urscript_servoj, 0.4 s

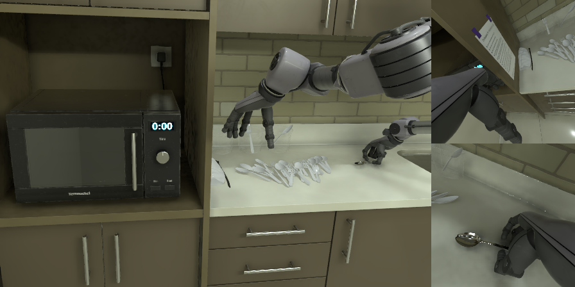R joints 11 12 63 14 -36 26, 533 -371 0, 10 28 -95, 90 -44 -3, 12, tips 16 27 108, 23 66 110, 5 44 74, -11 40 66, -27 38 59. L joints -24 72 122 38 -49 42, 435 450 272, 0 0 -100, -100 0 0, 96, tips 15 12 123, 26 -105 124, 5 -106 125, -16 -106 122, -40 -102 103. Torso joints 781. Base. Camera -266 1184 574, 72 -62 -30, -64 -76 4
servoj([0.1853, 0.2112, 1.1047, 0.2476, -0.6264, 0.4477]) # right
rq_move(222) # right
set_thumb([0.016, 0.027, 0.108]) # right
set_index([0.023, 0.066, 0.110]) # right
set_middle([0.005, 0.044, 0.074]) # right
set_ring([-0.011, 0.040, 0.066]) # right
set_little([-0.027, 0.038, 0.059]) # right
servoj([-0.4134, 1.2598, 2.1302, 0.6699, -0.8499, 0.7356]) # left
rq_move(0) # left
set_thumb([0.015, 0.012, 0.123]) # left
set_index([0.026, -0.105, 0.124]) # left
set_middle([0.005, -0.106, 0.125]) # left
set_ring([-0.016, -0.106, 0.122]) # left
set_little([-0.040, -0.102, 0.103]) # left
set_torso([0.781])
set_base([0.000, 0.000, 0.0000])

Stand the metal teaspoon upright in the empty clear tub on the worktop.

servoj([0.1872, 0.2370, 1.0883, 0.2632, -0.6078, 0.4220]) # right
servoj([-0.4123, 1.2587, 2.1301, 0.6704, -0.8509, 0.7343]) # left
